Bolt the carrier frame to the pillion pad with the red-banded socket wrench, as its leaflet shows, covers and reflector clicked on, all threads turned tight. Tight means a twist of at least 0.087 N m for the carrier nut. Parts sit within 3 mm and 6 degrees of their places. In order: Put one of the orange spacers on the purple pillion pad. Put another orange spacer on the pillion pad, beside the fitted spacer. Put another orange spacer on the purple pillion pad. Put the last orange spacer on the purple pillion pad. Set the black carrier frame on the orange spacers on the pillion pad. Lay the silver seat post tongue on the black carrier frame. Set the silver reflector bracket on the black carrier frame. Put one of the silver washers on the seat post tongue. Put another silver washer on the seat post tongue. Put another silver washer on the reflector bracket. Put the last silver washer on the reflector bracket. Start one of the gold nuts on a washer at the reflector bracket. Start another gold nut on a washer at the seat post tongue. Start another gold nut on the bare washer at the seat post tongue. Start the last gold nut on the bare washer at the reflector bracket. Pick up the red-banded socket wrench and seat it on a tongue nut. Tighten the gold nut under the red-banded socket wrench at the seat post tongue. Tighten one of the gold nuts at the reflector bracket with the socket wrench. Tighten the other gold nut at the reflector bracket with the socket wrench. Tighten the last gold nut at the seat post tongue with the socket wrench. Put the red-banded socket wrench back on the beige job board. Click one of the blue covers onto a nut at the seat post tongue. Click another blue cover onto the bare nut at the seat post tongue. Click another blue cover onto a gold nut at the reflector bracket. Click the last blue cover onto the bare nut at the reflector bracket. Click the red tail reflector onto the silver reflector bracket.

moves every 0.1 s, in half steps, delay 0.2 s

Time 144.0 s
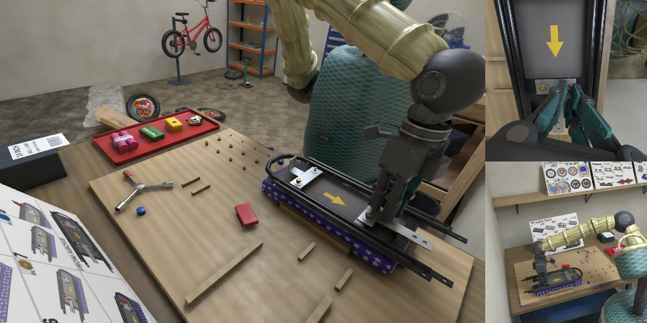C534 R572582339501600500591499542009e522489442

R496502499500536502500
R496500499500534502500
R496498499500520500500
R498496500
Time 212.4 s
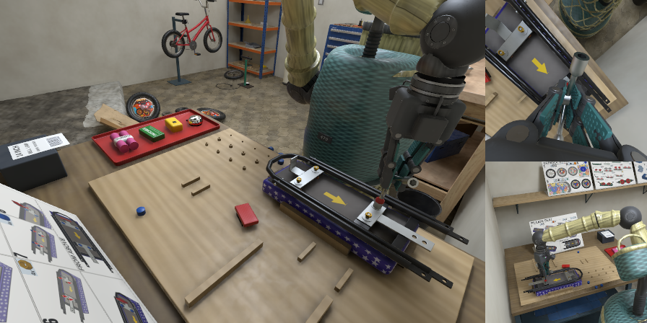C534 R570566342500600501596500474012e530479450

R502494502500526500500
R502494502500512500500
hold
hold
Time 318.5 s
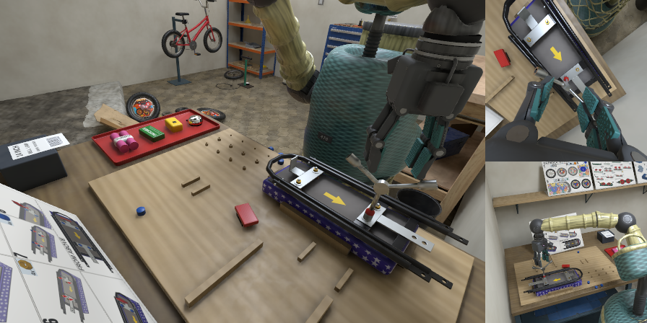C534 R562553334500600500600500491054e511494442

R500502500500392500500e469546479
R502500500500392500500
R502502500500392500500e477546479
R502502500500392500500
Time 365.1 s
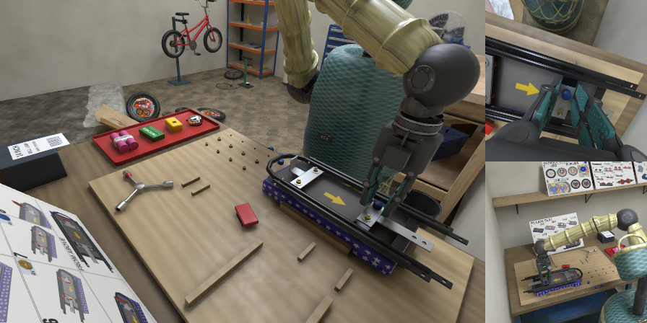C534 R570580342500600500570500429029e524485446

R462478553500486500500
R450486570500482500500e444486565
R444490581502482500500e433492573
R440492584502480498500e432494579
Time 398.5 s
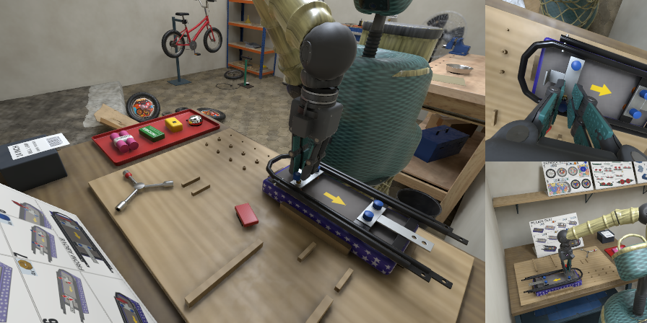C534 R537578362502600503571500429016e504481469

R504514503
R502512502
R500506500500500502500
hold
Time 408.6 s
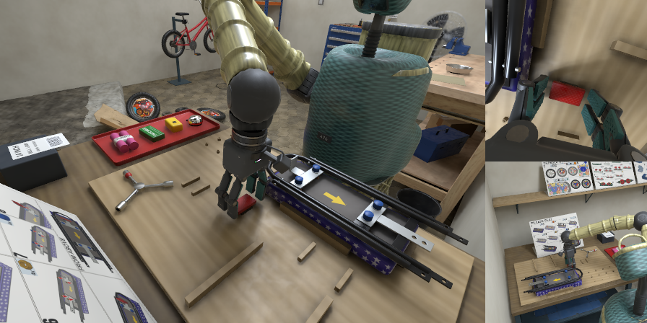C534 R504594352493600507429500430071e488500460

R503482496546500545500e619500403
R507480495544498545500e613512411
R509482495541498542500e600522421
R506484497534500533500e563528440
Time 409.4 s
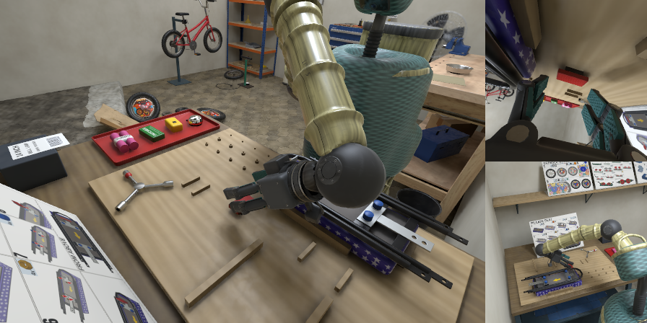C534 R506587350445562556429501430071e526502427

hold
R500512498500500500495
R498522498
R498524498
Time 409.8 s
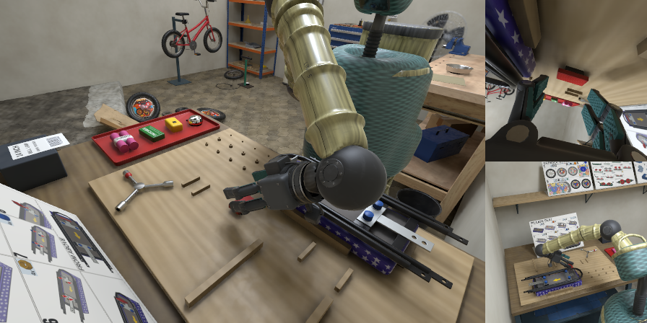C534 R506587350445561556429501430071e526502426

R500520500498502502500
R500514500
R500510500
R500506500
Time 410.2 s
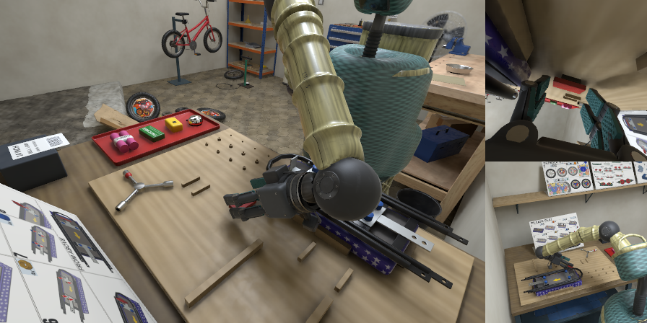C534 R506592350445561556429500430066e526504425

Re492504501
R500500500500500500482
hold
hold
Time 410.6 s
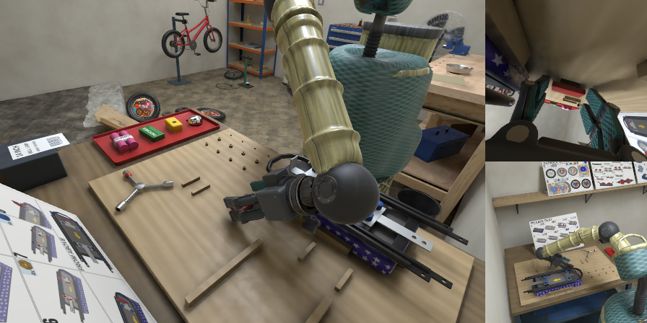C534 R506593350445562556428500430066e526505424

hold
hold
R500500500500500500491
hold
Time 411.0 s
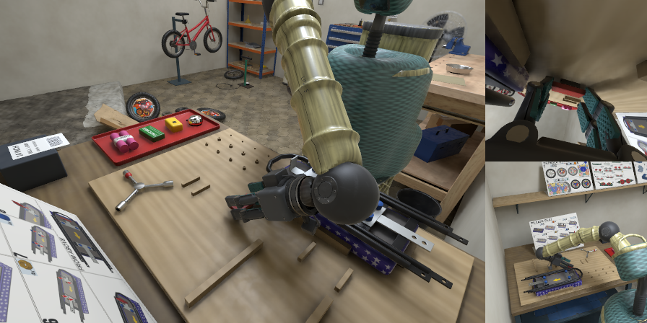C534 R506593350445562556428500430055e525505424

hold
R500486500
R500472500498500498500
R504458503486500486500
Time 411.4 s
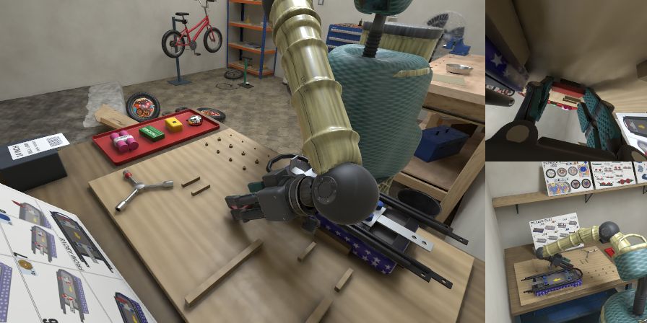C534 R506593350445562556428500430055e525505424

R505450505473500474500e448458565
R505444509465500465500e426456585
R509448511461500460500e418460596
R514450516461502460500e417466603
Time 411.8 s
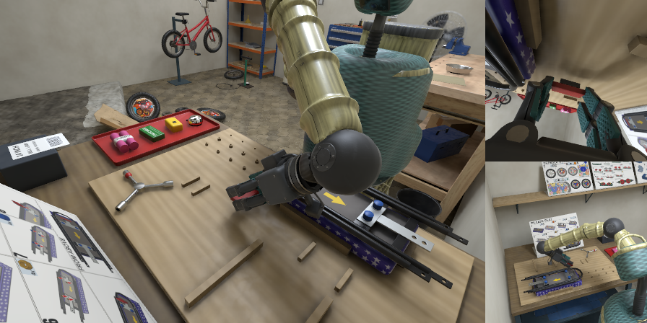C534 R506585350451572549429500430055e521499432

R519456525459502458500e414474609
R526466534459500458500e409484619
R531474541459500458500e404498622
R532482543459500458500e404512622
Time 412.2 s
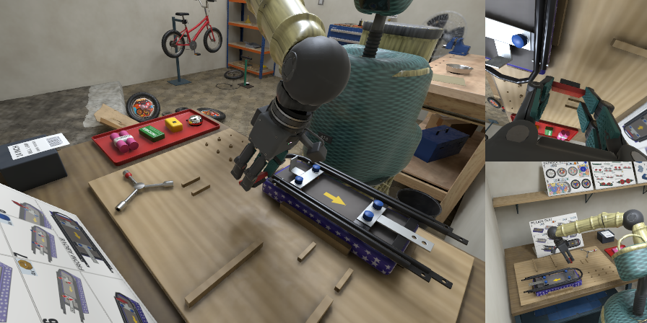C534 R509574354476594524428500430055e503491454

R532486545461500458500e404526622
R534490547461502458500e406540620
R534492547459502458500e411552619
R532496545461500460500e415564613
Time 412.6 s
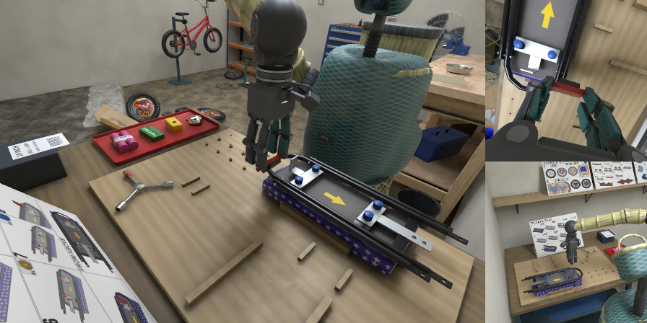C534 R517570363506600494429500430055e483492481

R530500543463500462500e423572600
R527506536470500468500
R522508531477498475500
R517510523488498486500
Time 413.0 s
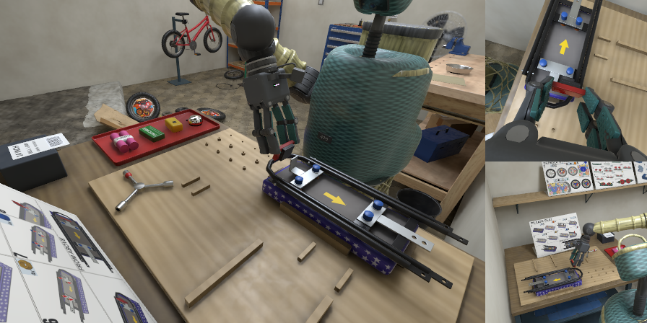C534 R524569373533588466428500431055e466505505

R512510516
R509508507500500498500
hold
hold
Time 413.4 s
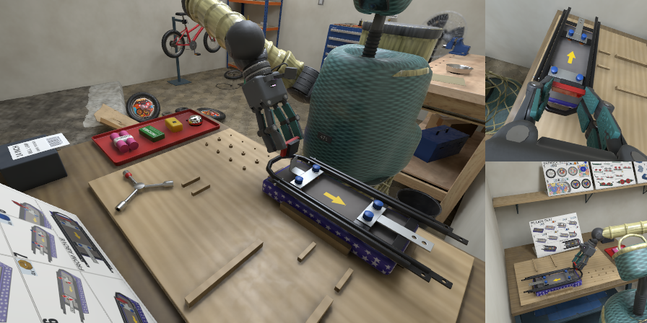C534 R527570378543579457429501430055e460512514

hold
R505502497
R507506495498500500500
R507510495
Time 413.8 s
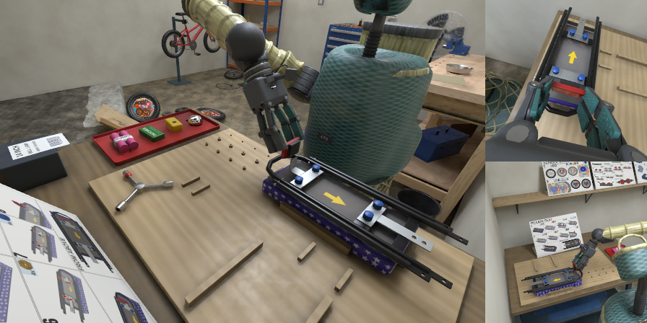C534 R528571378544579457428501430055e460512514

R504510499
R502508500
R502506500
Re496506497
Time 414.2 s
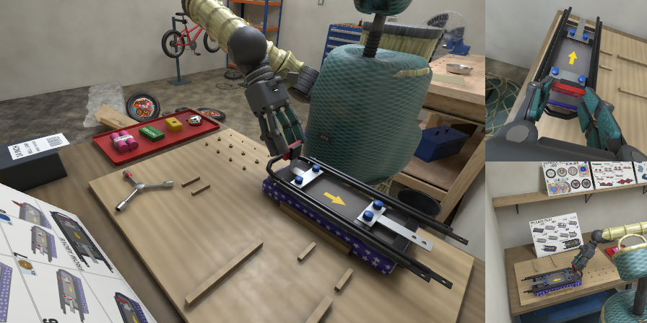C534 R529573378544579456428501430055e460512513

hold
hold
R500506500
R500514500
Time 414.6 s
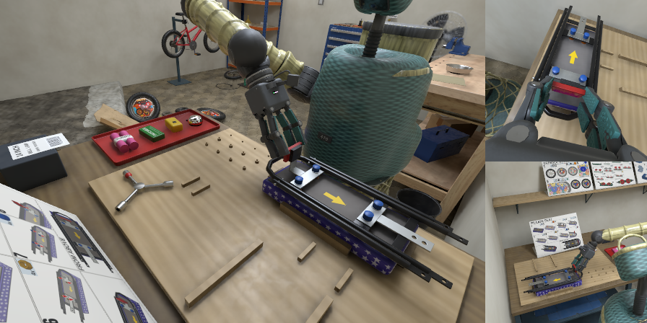C534 R529574378544579456429501430055e459513513

R500518500
R500516500
R500518500
R500518500
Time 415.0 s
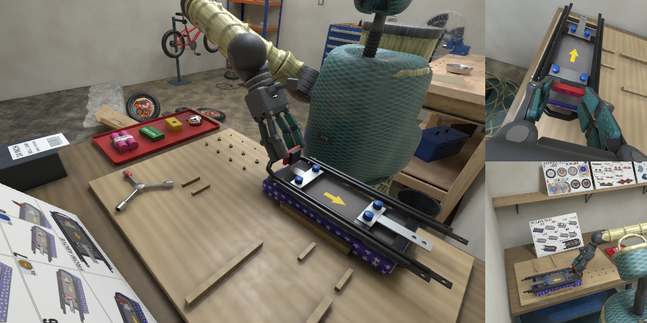C534 R529576378544578456428501430055e459513512

R500518500
R498522500e497508494
R498524500e497510494
hold
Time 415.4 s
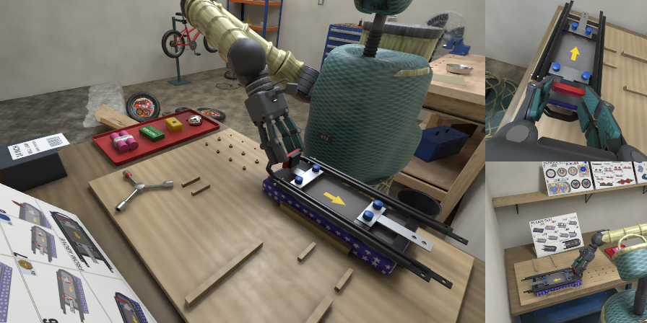C534 R529578378544578456429500430055e459514512

R498514500
R498504500
R498498500
R498494500
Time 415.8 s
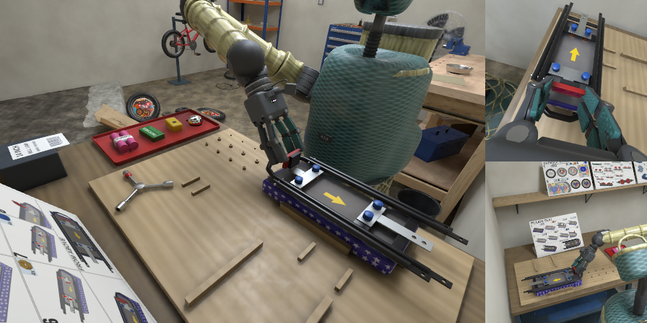C534 R529578378545577455429500430055e458515513

hold
hold
hold
R500498500502502500511
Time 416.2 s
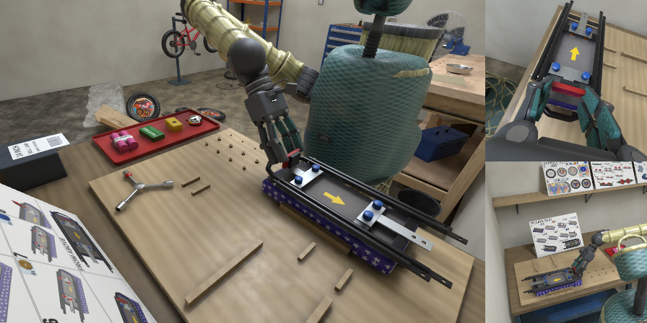C534 R529578377544578456429500430055e459514512

R500500500
hold
R500500500
R500484500
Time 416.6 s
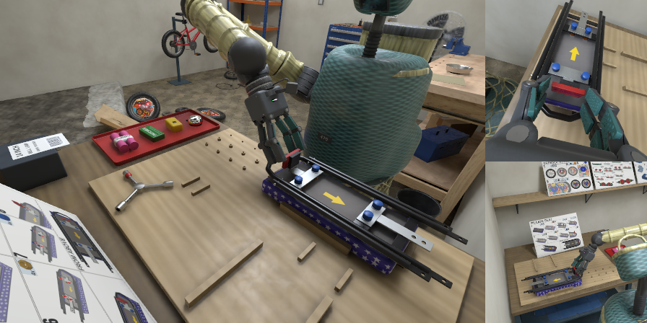C534 R529578377543578456429500430065e459513512

R500466500500500500540e501496506
R500450502500500500540e501496508
R497440504500500500535
R495434505
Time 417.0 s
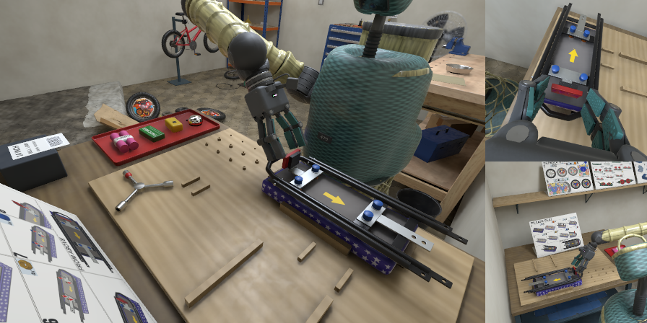C534 R529574377543579456428500430077e460513513

R495432507e508488515
R493438509
R491448509
R495456505
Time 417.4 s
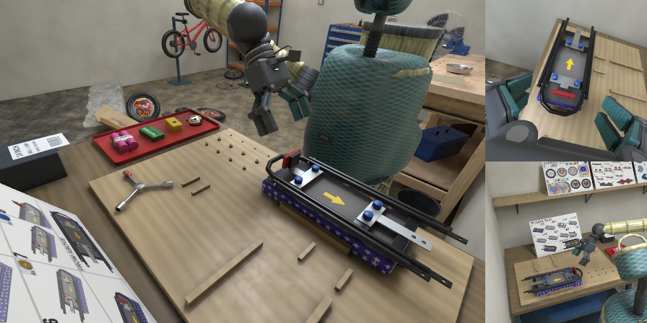C534 R528560379543579456428500430112e461509516

R495464503
R495472503e499502504
R497480504e496506501
hold
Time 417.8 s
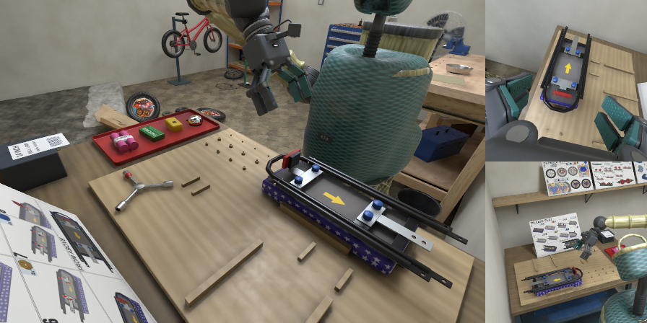C534 R526550380543579456428500430112e463507519

hold
hold
R500500500
hold
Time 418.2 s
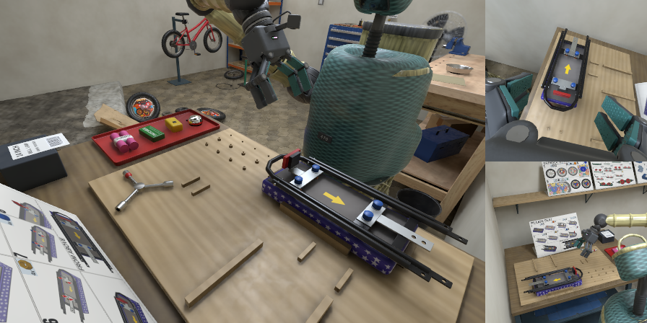C534 R526547381543579456428500430112e463507519

hold
hold
hold
hold
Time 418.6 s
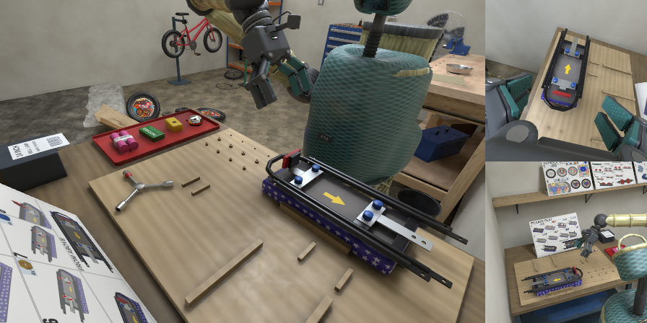C534 R526547381543579456428500430112e463507519

hold
hold
hold
hold
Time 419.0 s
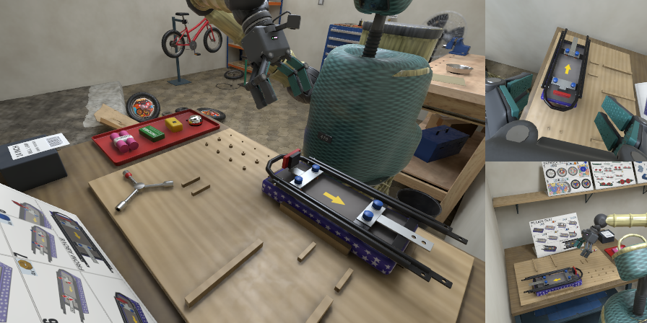C534 R526547381543579456428500430112e463507519

done
